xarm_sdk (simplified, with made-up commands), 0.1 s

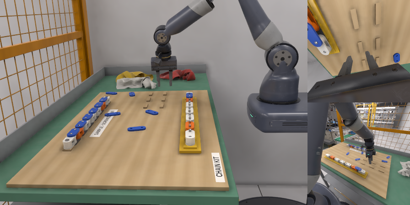R 526 -116 96, 2 -21 -98, 99 10 -1, 42. Base. Camera 398 1256 422, 13 -95 -29, -99 -12 -5
arm.set_servo_cartesian([525.7, -115.9, 96.2, -179.6, 12.4, 96.0])
arm.set_gripper_position(322)
base.move(0.0, 0.0, 0.0)

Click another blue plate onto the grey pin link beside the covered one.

arm.set_servo_cartesian([571.9, -145.3, 96.7, -180.0, 9.3, 97.9])
base.move(0.0, -0.1, 0.0)
